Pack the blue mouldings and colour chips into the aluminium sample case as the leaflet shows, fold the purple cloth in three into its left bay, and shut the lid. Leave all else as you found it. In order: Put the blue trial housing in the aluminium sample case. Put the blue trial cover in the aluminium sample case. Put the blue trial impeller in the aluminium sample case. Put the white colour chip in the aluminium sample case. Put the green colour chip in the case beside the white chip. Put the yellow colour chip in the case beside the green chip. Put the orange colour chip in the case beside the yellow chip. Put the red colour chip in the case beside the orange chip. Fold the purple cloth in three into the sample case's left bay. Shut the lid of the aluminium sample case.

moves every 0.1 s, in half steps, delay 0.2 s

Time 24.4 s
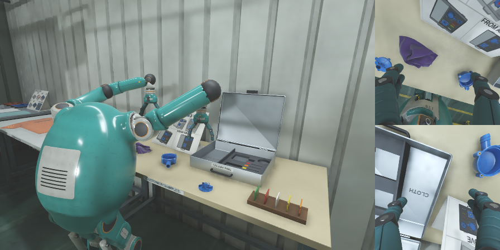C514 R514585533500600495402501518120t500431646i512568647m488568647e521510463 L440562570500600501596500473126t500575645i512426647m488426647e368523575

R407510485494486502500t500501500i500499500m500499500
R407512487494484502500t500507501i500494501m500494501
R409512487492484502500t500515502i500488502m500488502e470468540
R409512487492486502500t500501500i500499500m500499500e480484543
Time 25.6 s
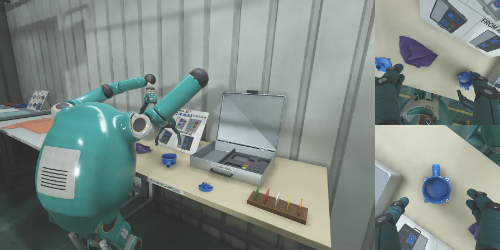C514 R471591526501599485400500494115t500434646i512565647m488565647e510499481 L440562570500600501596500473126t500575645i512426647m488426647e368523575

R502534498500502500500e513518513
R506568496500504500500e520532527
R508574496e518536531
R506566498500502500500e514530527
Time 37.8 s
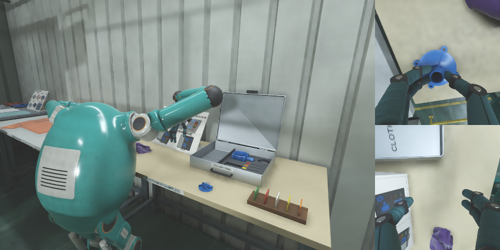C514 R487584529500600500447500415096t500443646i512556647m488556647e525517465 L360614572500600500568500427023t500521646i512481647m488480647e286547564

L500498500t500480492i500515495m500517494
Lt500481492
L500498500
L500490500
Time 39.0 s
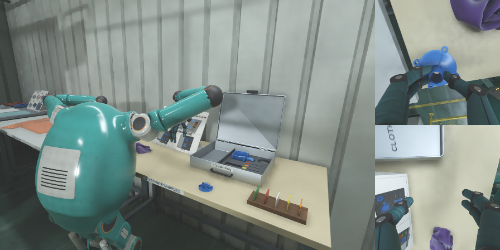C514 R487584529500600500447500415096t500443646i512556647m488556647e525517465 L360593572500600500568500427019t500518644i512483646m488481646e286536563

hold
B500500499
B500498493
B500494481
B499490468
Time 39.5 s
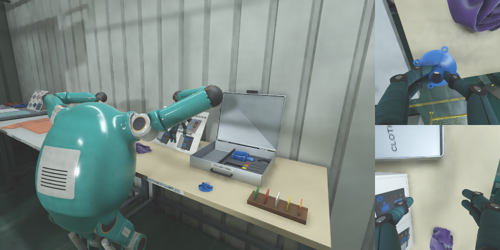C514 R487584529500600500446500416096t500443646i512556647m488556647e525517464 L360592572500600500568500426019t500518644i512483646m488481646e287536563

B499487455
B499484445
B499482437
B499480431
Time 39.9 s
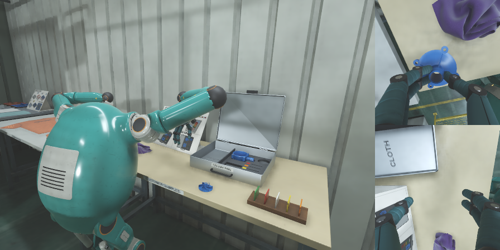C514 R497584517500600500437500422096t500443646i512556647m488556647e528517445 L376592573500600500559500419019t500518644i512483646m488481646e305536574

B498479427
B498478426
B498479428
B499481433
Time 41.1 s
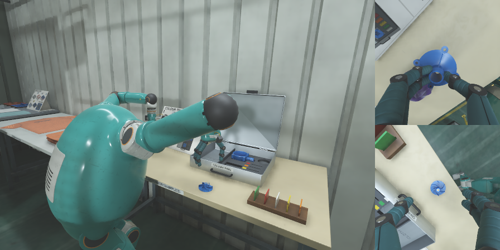C514 R524584451500600500408500461096t500443646i512556647m488556647e519517377 L443592558500600500514500401019t500518644i512483646m488481646e377536593

B506490461
B508487449
B509484440
B509483433
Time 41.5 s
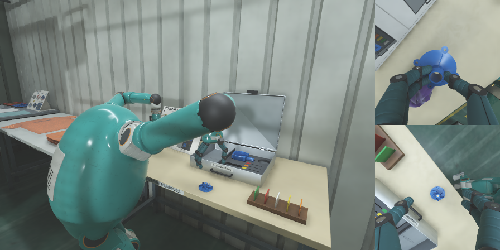C514 R526584440500600500405500469096t500443646i512556647m488556647e513517364 L455592554500600500506500400019t500518644i512483646m488482646e396536594

B510482429
B511481426
B511481427
B510482430
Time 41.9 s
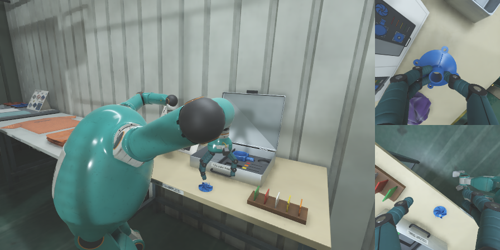C514 R528584413500600500401500489096t500443646i512556647m488556647e499517341 L482592539500600500485500401019t500518644i512483646m488482646e434536591

B509484437
B508486444
B506489455
B505492466
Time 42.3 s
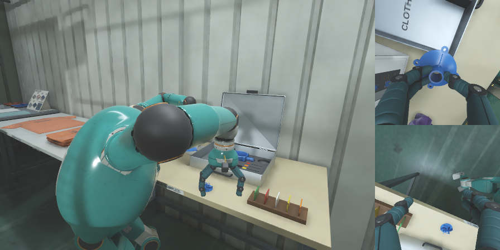C514 R525584387500600500400500510096t500443646i512556647m488556647e482517322 L506592519500600500465500406019t500518644i512483646m488482646e468536580

B503495479
hold
hold
hold
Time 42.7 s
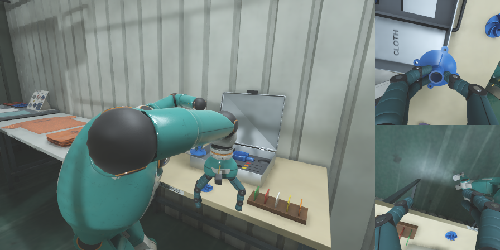C514 R521584375500600500402500519096t500443646i512556647m488556647e475517317 L514592509500600500456500410019t500518644i512483646m488482646e479536575

hold
hold
hold
hold
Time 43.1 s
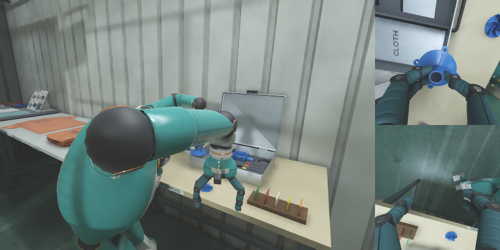C514 R521584376500600500402500519096t500443646i512556647m488556647e476517317 L514592510500600500457500410019t500518644i512483646m488482646e479536575

L506500500500502500500
L542500494500516500500
L579500487500530500500
L595500484500538500500
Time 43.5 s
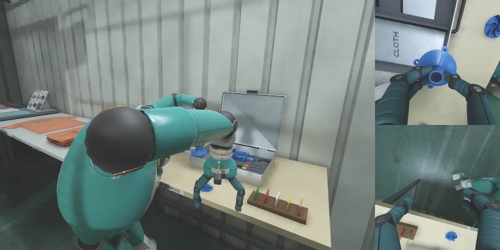C514 R521584376500600500402500519096t500443646i512556647m488556647e476517317 L518592509500600500452500412019t500518644i512483646m488482646e481537574

L597500486500538498500
L595498484500538498500
L595498484500538498500e555510455
L593502487500536498500e549506455
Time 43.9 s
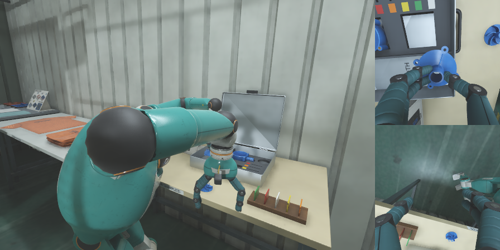C514 R521584376500600500402500519096t500443646i512556647m488556647e476517317 L539592506500600500429500429019t500518644i512483646m488482646e495542566

L587508487500534496500
L568524490500526496500
L546542493500518498500
L522560497500510498500
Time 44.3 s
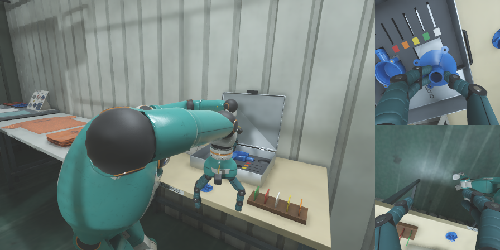C514 R521584376500600500402500519096t500443646i512556647m488556647e476517317 L557594503501600500414500449019t500518644i512483646m488482646e505545556

L508566500
L502544500
L500514500
hold
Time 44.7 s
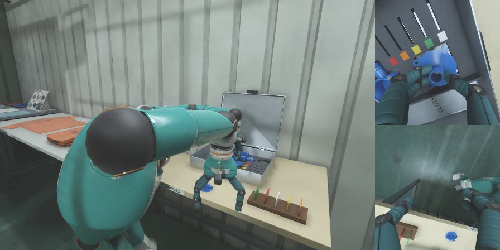C514 R521584376500600500402500519096t500443646i512556647m488556647e476518317 L560606503501600500412501453019t500518644i512483646m488482646e506551555

hold
L498508500502498500500
L498518500504498502500
L498514498
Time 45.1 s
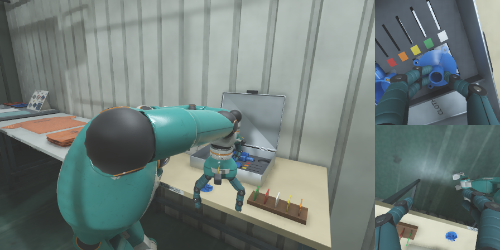C514 R521584376500600500402500519096t500443646i512556647m488556647e476518317 L560607503502600500412501452019t500518644i512483646m488482646e506551555

L500506500
L500510500
L500516500
L500518500
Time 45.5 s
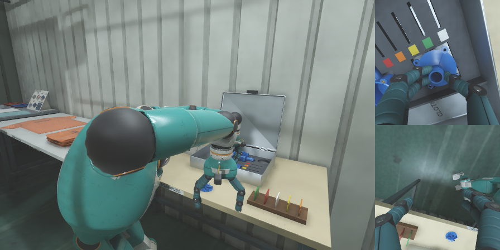C514 R521584376500600500402500519096t500443646i512556647m488556647e476518317 L560609503501600501412501452019t500518644i512483646m488482646e506552554

L500518500
L500512500
hold
hold
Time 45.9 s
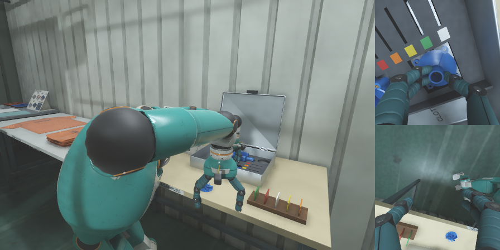C514 R521584376500600500402500519096t500443646i512556647m488556647e476518317 L560613503501600501412501452019t500518644i512483646m488482646e506554554

Lt500486495i500511496m500513496
Lt500495499i500504499m500504499
L500498500t500501500i500499500m500499500
Lt500502500i500498500m500498500
Lt500503500i500497500m500497500
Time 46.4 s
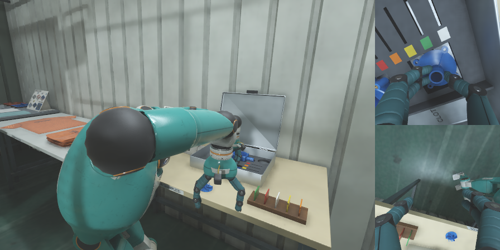C514 R521584376500600500402500519096t500443646i512556647m488556647e476518317 L560613503501600501412501452021t500520645i512482646m488481646e506554554

Lt500503500i500496500m500496500
Lt500510500i500488500m500489500
Li500490500m500491500
Lm500494500
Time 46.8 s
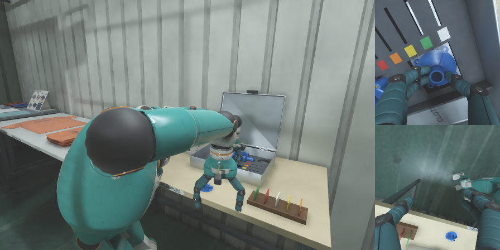C514 R521584376500600500402500519096t500443646i512556647m488556647e476518317 L560613503501600501412501452031t500524645i512477646m488476647e506554554

hold
hold
hold
L500494500
L500474500
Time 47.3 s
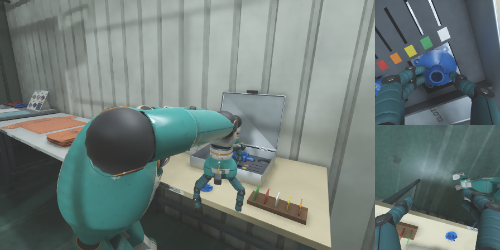C514 R521584376500600500402500519096t500443646i512556647m488556647e476518317 L560613503501600501412501452044t500531645i512469646m488470647e506554554

L498450498500498500500
L491434490500490500500
L483434481500478498500
L468456464500460498500
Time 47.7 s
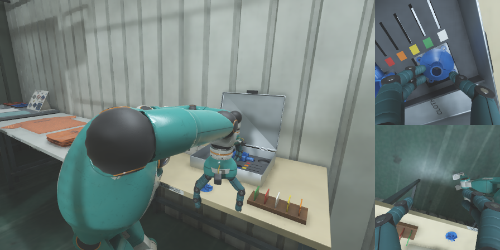C514 R521584376500600500402500519096t500443646i512556647m488556647e476518317 L559603502501600501414501449044t500531645i512469646m488470647e506550554

L453480447500444500500
L444494437500434500500
L442498433498430498500
L442500433498430498500
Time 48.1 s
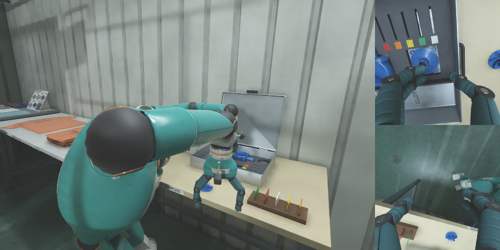C514 R521584376500600500402500519096t500443646i512556647m488556647e476518317 L550597491502600502440502420044t500531645i512469646m488470647e508547552

L442500433498428498500e518492473
L442500435498428498500
L442500435498430498500
L442500435498430498500
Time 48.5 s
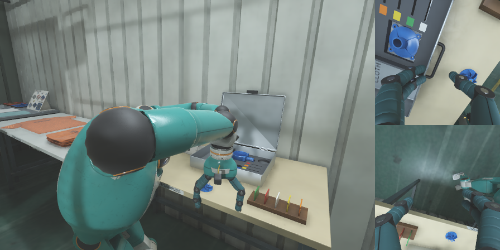C514 R521584376500600500402500519096t500443646i512556647m488556647e476517317 L537597477504600502489502401044t500531645i512469646m488470647e512546547

L444500433500430498500
L442500433500428498500
L446500439498434498500
L468500464498460500500
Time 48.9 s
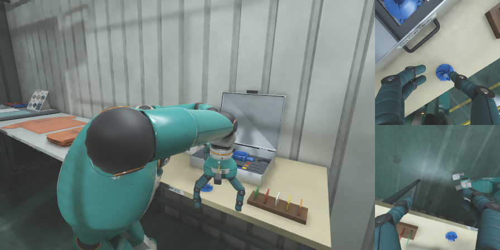C514 R521584376500600500402500519096t500443646i512556647m488556647e476517317 L524597462505600503541501409044t500531645i512469646m488470647e518545535

L489500489
L500500500500496500500
hold
hold
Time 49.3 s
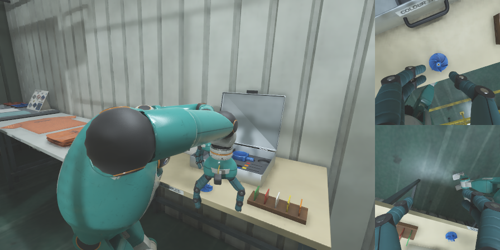C514 R521584376500600500402500519096t500443646i512556647m488556647e476517317 L520597458504600503557500418044t500531645i512469646m488470647e520545530

L502530498t500496500i500504500m500504500
L502558498t500495500i500510500m500505500
L502562498i500505500m500505500
L502552498t500495500i500505500m500505500
